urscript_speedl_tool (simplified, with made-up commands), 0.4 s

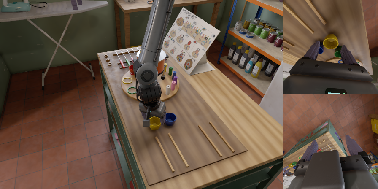R -403 417 1340, 0 100 0, 4 0 100, 94. L 56 653 598, 13 96 27, -90 0 43, 70. Base. Camera 735, 0 65 76, 100 0 0

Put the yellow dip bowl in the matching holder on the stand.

right: speedl(in_tool([0.000, 0.000, 0.000, 0.00, 0.00, 0.00]), a=5)
right: rq_move(0)
left: speedl(in_tool([0.000, 0.002, 0.081, 0.00, 0.00, 0.00]), a=5)
left: rq_move(66)
set_base([0.000, 0.000, 0.000])
